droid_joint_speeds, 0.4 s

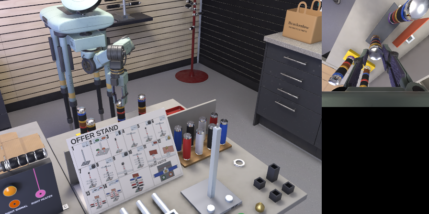R joints -25 122 96 60 59 101 -166, 820 -86 194, 0 0 -100, 77 64 0, 36. Torso joints 529. Base. Camera 2056 -602 918, -74 45 -50, 52 85 -1

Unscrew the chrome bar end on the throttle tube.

[0.00, -0.13, -0.24, 0.00, 0.22, 0.13, 2.15, 0.61, 0.000, 0.000, 0.000, 0.000]
